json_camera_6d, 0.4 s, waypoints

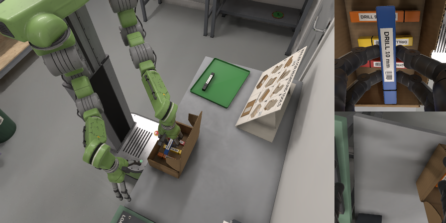R -153 282 975, 32 57 76, 21 -82 53, 126, tips 19 -74 147, 18 74 147, -18 74 147, -18 -74 147. L 18 136 1103, 9 55 83, -89 -34 32, 13, tips 19 11 146, 18 -17 146, -18 -15 145, -18 14 144. Base. Camera 1900, -9 -55 -83
{"right": {"position": [-0.153, 0.282, 0.975], "rotation": [-0.925, 0.008, 0.381, 0.210, -0.823, 0.528], "gripper": 0.126, "thumb": [0.019, -0.074, 0.147], "index": [0.018, 0.074, 0.147], "middle": [-0.018, 0.074, 0.147], "ring": [-0.018, -0.074, 0.147]}, "left": {"position": [0.018, 0.136, 1.103], "rotation": [-0.452, 0.766, -0.457, -0.888, -0.335, 0.315], "gripper": 0.013, "thumb": [0.019, 0.011, 0.146], "index": [0.018, -0.017, 0.146], "middle": [-0.018, -0.015, 0.145], "ring": [-0.018, 0.014, 0.144]}, "base": [0.000, 0.000, 0.000]}

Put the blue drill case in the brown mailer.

{"right": {"position": [-0.154, 0.280, 0.975], "rotation": [-0.925, 0.008, 0.380, 0.210, -0.822, 0.529], "gripper": 0.126, "thumb": [0.019, -0.074, 0.146], "index": [0.018, 0.074, 0.147], "middle": [-0.018, 0.074, 0.147], "ring": [-0.018, -0.074, 0.147]}, "left": {"position": [0.042, 0.152, 1.108], "rotation": [-0.452, 0.763, -0.462, -0.887, -0.332, 0.320], "gripper": 0.000, "thumb": [0.018, -0.009, 0.135], "index": [0.018, 0.013, 0.131], "middle": [-0.018, 0.011, 0.132], "ring": [-0.018, -0.010, 0.132]}, "base": [0.000, 0.000, 0.000]}
